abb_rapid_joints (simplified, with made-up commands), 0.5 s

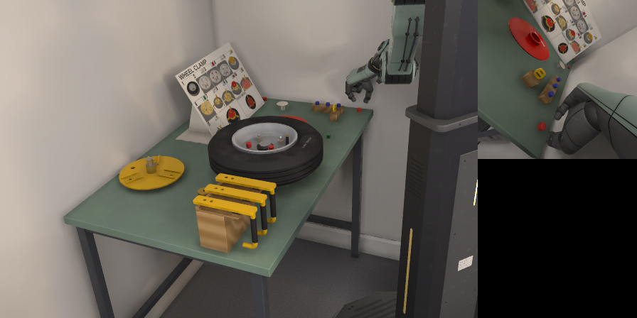R joints 35 35 52 34 -62 -88, 709 -315 794, 20 -26 -94, 79 61 0, 15, tips 20 32 148, 21 81 150, 8 52 89, -13 48 79. Torso joints 669. Base. Camera -956 907 1647, 82 -33 -47, -42 -91 -8
MoveAbsJ [34.7,35.1,51.9,34.0,-61.5,-88.4], v10, fine, tool0;
g_MoveTo 15.5;
Set_thumb [19.7,31.8,148.5];
Set_index [20.5,80.7,150.0];
Set_middle [8.0,52.2,89.4];
Set_ring [-13.4,48.3,79.4];
Set_torso [668.7];
Set_base [0.0,0.0,0.0];

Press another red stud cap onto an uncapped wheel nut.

MoveAbsJ [34.5,35.0,50.2,34.5,-59.5,-89.7], v30, fine, tool0;
g_MoveTo 15.2;
Set_thumb [19.3,31.3,149.3];
Set_index [19.9,79.8,150.2];
Set_middle [7.9,52.4,89.6];
Set_ring [-13.4,48.4,78.7];
Set_base [0.1,0.0,0.0];
